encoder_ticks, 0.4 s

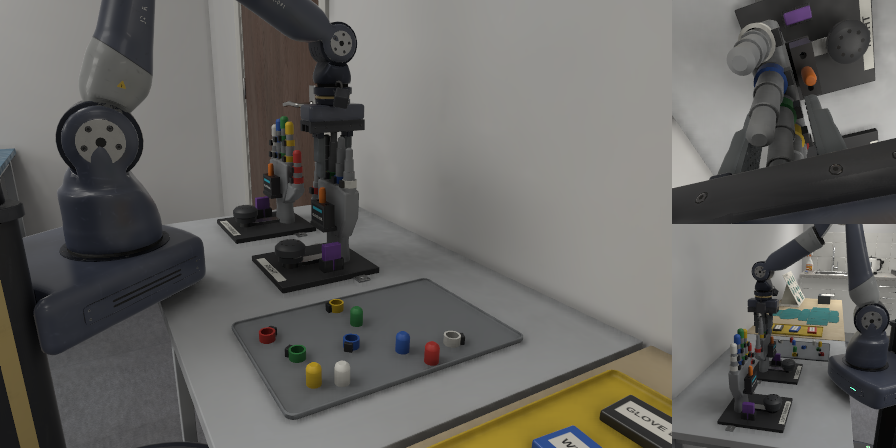R joints 37 24 98 0 58 87, 370 -235 184, 0 0 -100, -83 56 0, 40. Torso joints 472. Base. Camera -424 -663 362, 84 45 -30, 47 -88 0
2473,2319,3167,2052,2705,3036,40,472,0,0,2048

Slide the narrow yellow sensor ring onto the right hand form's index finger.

2473,2305,3158,2052,2728,3036,38,472,0,0,2048
